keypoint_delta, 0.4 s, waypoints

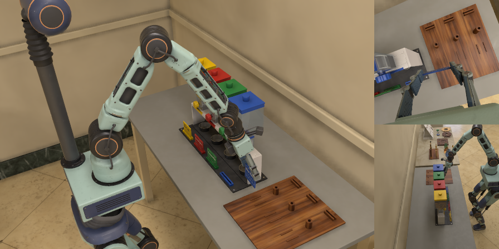R 160 1029 1177, 28 95 10, 35 0 -94, 79. Base. Camera 1945, -4 57 82, 100 8 0

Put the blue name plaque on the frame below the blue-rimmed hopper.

R428467553501502492503498505 B500500500
